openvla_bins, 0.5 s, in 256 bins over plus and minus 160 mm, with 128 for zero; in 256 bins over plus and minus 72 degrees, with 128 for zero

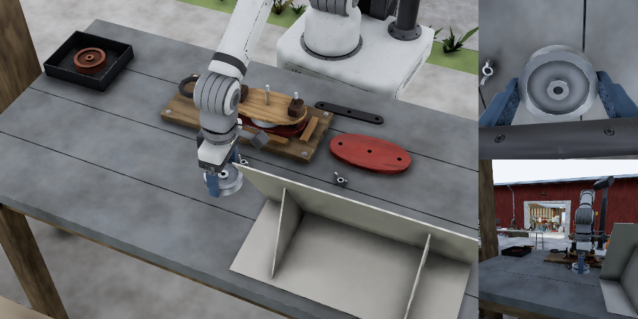R -33 33 1400, 3 68 73, -39 69 -62, 79. Base. Camera 1932, -4 -68 -73

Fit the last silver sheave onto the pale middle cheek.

143 56 108 128 128 128 155 128 128 128
